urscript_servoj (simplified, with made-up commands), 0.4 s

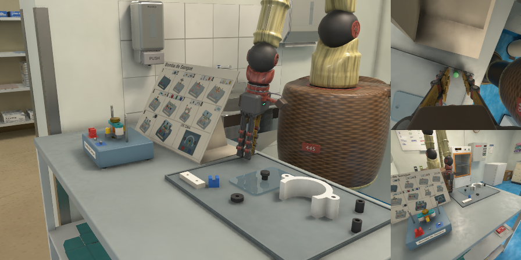R joints 13 4 53 106 -24 17 100, 408 -118 37, 0 -12 -99, -100 -1 1, 34. Torso joints 313. Camera 1337 393 401, -76 -58 -28, -61 79 0
servoj([0.2206, 0.0629, 0.9216, 1.8584, -0.4206, 0.2968, 1.7423])
rq_move(189)
set_torso([0.313])

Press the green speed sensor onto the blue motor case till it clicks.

rq_move(243)
